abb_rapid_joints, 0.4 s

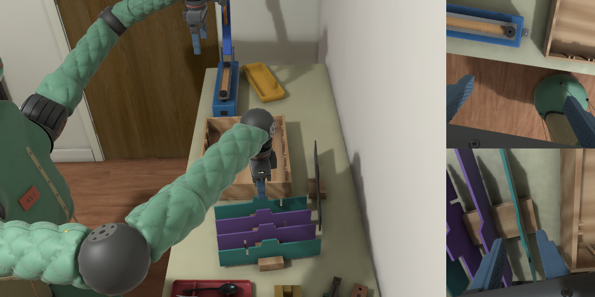R joints 110 20 -103 94 -72 83 -122, 770 63 120, 0 0 -100, -22 98 0, 38. L joints 150 81 -117 113 111 -115 35, 542 550 320, 0 0 -100, 0 -100 0, 110. Torso joints 463. Camera 862 -846 977, -16 77 -61, 99 14 -8
T_ROB_R: MoveAbsJ [109.9,20.5,-103.0,94.1,-72.0,82.9,-122.0], vmax, fine, tool0;
T_ROB_R: g_MoveTo 37.8;
T_ROB_L: MoveAbsJ [149.6,80.6,-117.4,112.8,111.2,-115.1,34.6], vmax, fine, tool0;
T_ROB_L: g_MoveTo 110.0;
Set_torso [463.4];

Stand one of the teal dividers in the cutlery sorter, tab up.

T_ROB_R: MoveAbsJ [108.9,20.5,-103.5,94.7,-73.4,81.7,-122.0], vmax, fine, tool0;
T_ROB_L: MoveAbsJ [149.6,80.6,-117.4,112.8,111.2,-115.2,34.6], vmax, fine, tool0;
